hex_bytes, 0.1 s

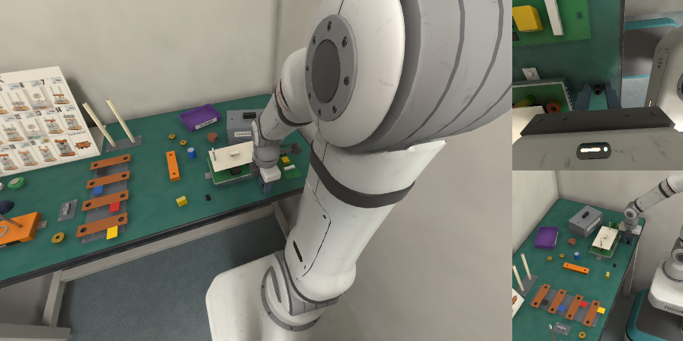R 28 542 390, 0 100 0, 34 0 -94, 27. Camera 554, 0 77 64, 100 0 0

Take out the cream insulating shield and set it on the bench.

8007FF759800800800C1E
